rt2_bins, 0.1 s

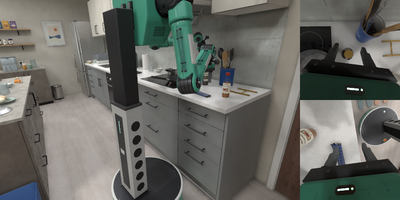R 376 -240 137, 1 0 -100, -99 15 -1, 66. L 766 -10 256, 55 -17 -82, -31 -95 -1, 64. Base. Camera -603 -831 414, 60 73 -34, 76 -65 -5

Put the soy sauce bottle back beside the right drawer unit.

0 128 128 128 128 128 128 101 128 128 121 128 128 128 107 128 128 128
